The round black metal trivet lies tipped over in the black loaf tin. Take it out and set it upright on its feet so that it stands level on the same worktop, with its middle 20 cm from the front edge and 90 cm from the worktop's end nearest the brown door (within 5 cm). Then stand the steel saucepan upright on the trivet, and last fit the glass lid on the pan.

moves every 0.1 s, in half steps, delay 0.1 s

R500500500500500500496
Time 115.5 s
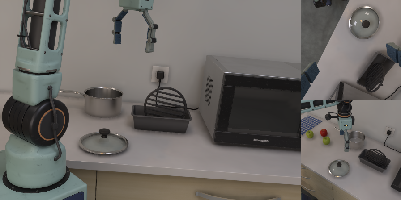C518 R495543507500600500429500570138e454483429

R491502501500498504500
R477504500502492511488
R451508500504484521500
R425512500505478535484
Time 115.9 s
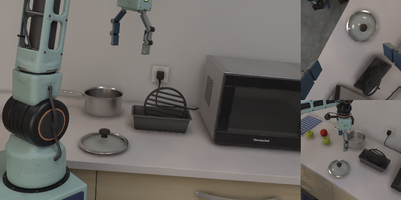C518 R490544507491600501425493565124e454483429

R407516499506472543500
R401518501507470545483
R397518501508468547500
R394518500506468548484
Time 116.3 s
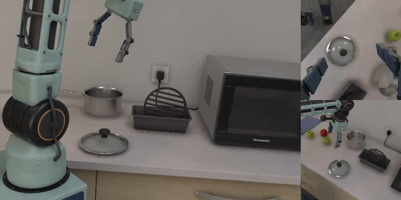C518 R468548507460591501419464547102e454483429

R395518502506468548500
R395516502508468550484
R394516500508468550500
R396516499508468550484
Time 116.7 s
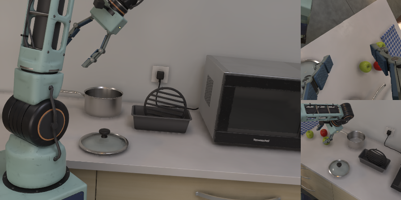C518 R446551507431572492429435525080e458484434

R397518498506468548500
R400516499507470545491
R420512501507476538500
R445508499504484526500
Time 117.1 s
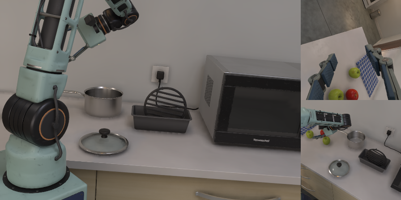C518 R426555507415548478450414508065e462487444

R473506498501492513500
R487502499
R498500501501500502500
hold
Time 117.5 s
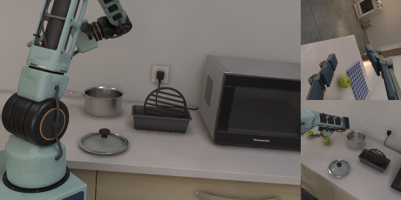C518 R422555507413542476455411505065e463488447

R502500499500500500500
R506506501502496496500
R514516503506492494500
R530532507514484489500
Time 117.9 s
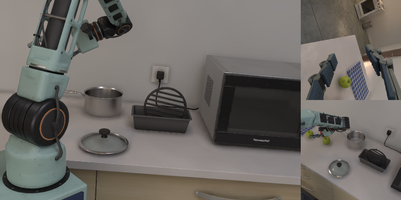C518 R423557507414545474453412502065e463489448

R548548508523476481500
R559560510528468473500
R561564511530466472500
R565566513531464471500
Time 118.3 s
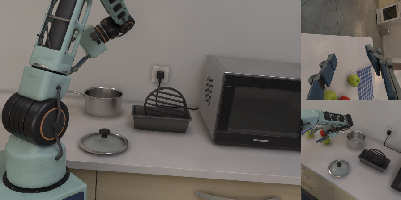C518 R435569509430564468442423475065e465491453

R567566512533464470500
R566566511533464470500
R566566511533464470500
R567566512533464470500
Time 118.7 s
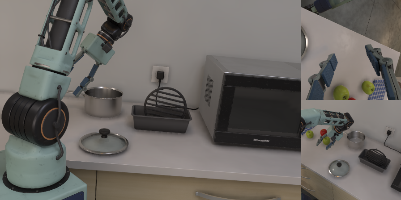C518 R449583512454584470439446442065e465491453

R565566513533464470500
R566566515533464470500
R566564515533464470500
R565564513533466470500
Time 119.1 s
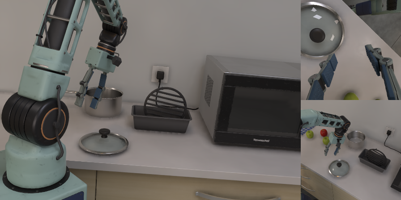C518 R464598515480596482450475417065e463489451

R561562511531468471500
R550548509526474477500
R533532508517482485500
R517516504511490491500
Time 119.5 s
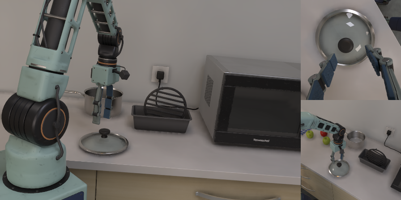C518 R474608517498600498466497406065e462488448

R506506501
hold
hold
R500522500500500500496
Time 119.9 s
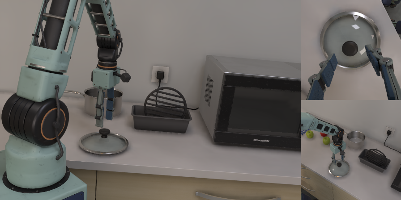C518 R475609517500600500467500405065e462488447

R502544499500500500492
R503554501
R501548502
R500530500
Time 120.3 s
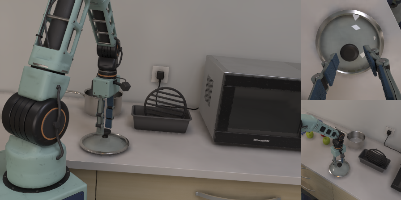C518 R475619517500600500468500405058e464491453

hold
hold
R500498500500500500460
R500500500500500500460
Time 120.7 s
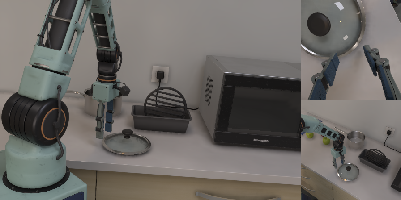C518 R475620517500600500467500405055e465491453

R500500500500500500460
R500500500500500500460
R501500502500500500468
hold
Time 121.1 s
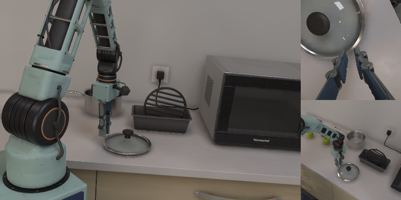C518 R476621517500600500467500405004e465491453

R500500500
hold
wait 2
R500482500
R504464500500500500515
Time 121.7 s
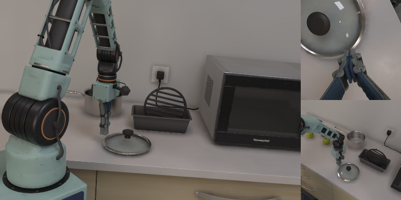C518 R476620517500600500467500405000e464491453

R521450503
R544450506500502500540
R570466510500500500540
R587486511500500500540
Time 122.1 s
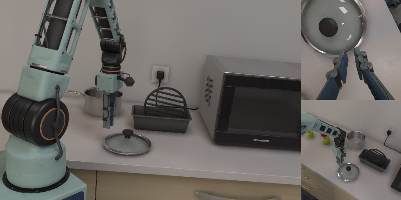C518 R482610518500600501467501406030e465489449

R577498510498500501529
R552500508
R524500504
hold
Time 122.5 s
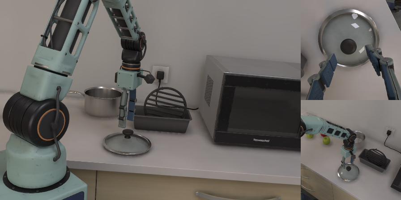C518 R496609520499600500467500406066e471492451

R500500500501500497500
hold
hold
R500522500500500500496
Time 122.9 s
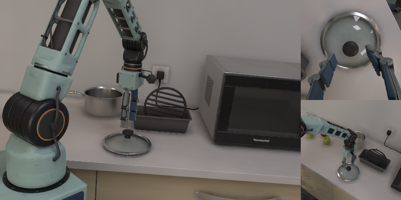C518 R496609520500600500467500406066e470491451

R500544500500500500492
R500554500
R500548500
R500528500
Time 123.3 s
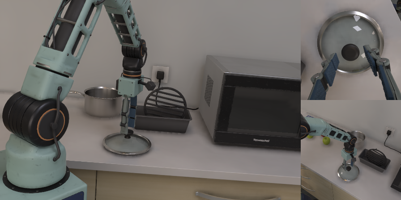C518 R496618520500600500467500406058e473494456

hold
hold
R500500500500500500460
R500500500500500500460
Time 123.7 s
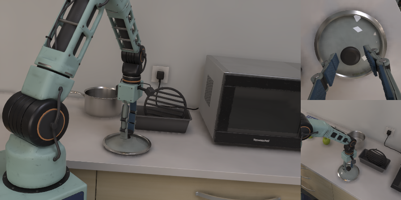C518 R496620520500600500467500406058e473495456

R500500500500500500460
R500500500500500500460
R500500500500500500460
hold
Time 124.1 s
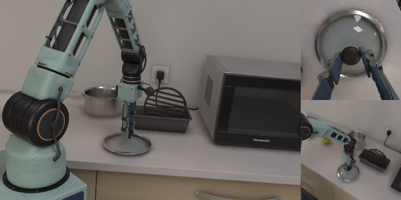C518 R496620520500600500467500406039e473495456

hold
hold
R502486499
R507472500
R528464504500496500500
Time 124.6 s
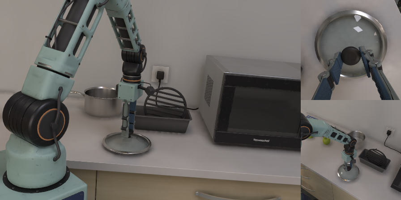C518 R497618520500600500467500406039e473494455

R554468506500492500500
R582484510500490500500
R601500510500488500500
R609508512500486500500
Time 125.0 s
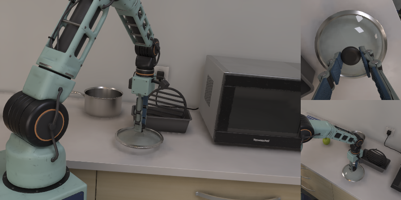C518 R513614522500600500475499403039e480497456

R602512512502486499500e547534522
R564524507e532528520
R521536503501498497521
R503526501
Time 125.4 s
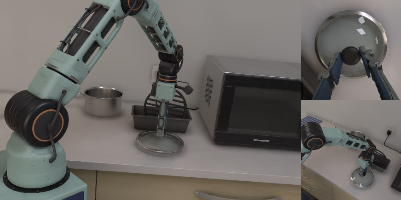C518 R527620524499600500481500402040e488504460

hold
hold
R497500499
hold
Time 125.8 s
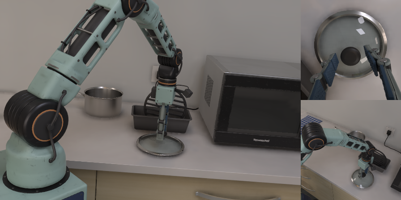C518 R527621523500600500481500402060e488504461

hold
hold
R500488500
R499470503
R492448510500498493500
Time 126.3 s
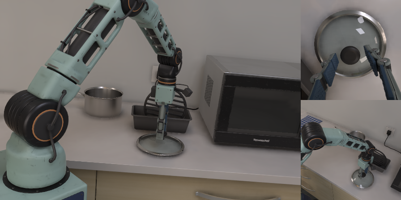C518 R527618524500600500481500402060e487503460

R482434521499496487497
R466434540497494473500
R453442558495494463500
R443450567496492455500
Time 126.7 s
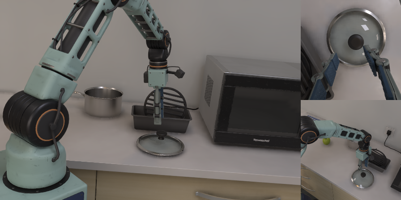C518 R521604532518598499485501401057e475498460

R440450571496490453500
R440450573495490451500
R441452572496492453497
R441452572496492453500
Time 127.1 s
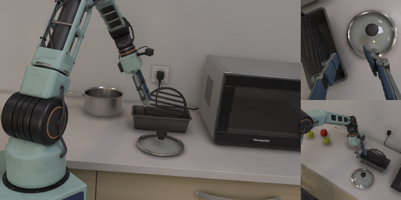C518 R508594547551586498492502400056e459499469

R441452572496492453496
R447458569495492454500
R465468560495492458500
R486484549498492466500
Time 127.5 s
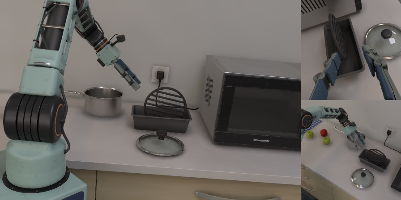C518 R497584562576565499499500400052e446507480

R510502539498494475500
R538520526498496482500
R553530514498498489500
R548528505
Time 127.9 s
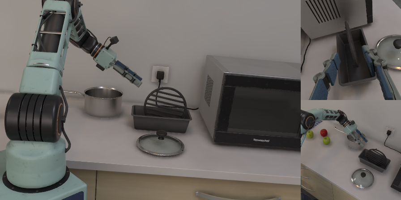C518 R503587568585553500501499400052e444514487

R536522501
hold
R504504500
hold
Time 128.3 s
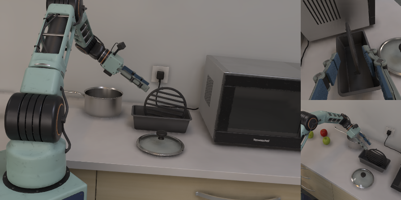C518 R508590568585553501501499400052e446515488

hold
R525512498501502502497
R549524495502502503500
R561532495502502503493
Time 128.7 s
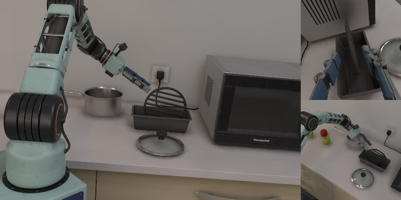C518 R513593567584554500500500400049e448516488

R553532498
R532520501
R510506501
R500500500
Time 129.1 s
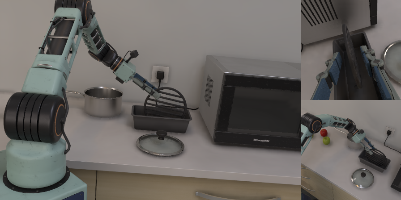C518 R520597567584554500500500400044e451518490

R500500500500498500460
R500500500500498500460
R499500498500500500461
hold
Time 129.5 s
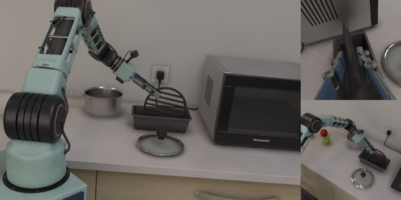C518 R520597567584554501501500400013e451518489

hold
hold
hold
hold
R500486500
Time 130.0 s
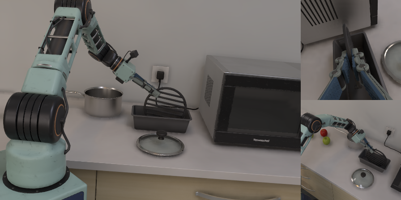C518 R520597567584554501501500400006e451518490

R500468500
R503434501
R497410499
R491408496496498498500
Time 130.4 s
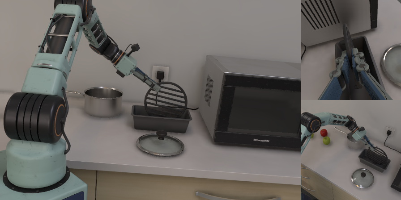C518 R520586567583556500500500400006e452513486

R480424491489496497500
R466452488477494498500
R451476481466490498500
R440500476455486500500
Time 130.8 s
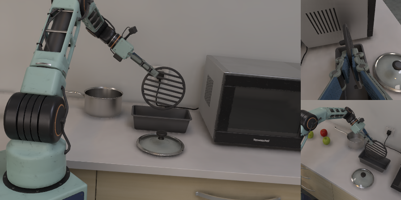C518 R513575565583556496506484402006e450510483

R433514472451486500500
R430522471449486501500
R428522472447484502500
R430520471447484502500
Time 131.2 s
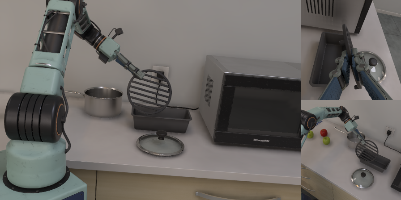C518 R499579559582554484517449416006e445513486

R429520469447484502500
R428522472449484501500
R430522471449484501500
R433524472450486503500
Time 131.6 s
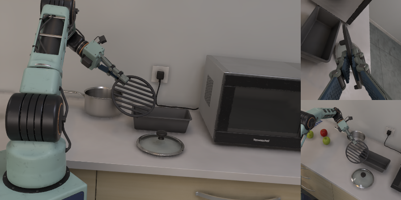C518 R483584552584548474528422444006e439518490

R436526474452486502500
R446534477458488501500
R451546481463490502500
R462560484472492501500
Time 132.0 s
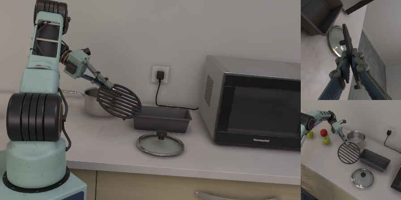C518 R471592548585541468534410474006e433526494

R473572486478494499500
R483578492485496498500
R491578496
R496560498
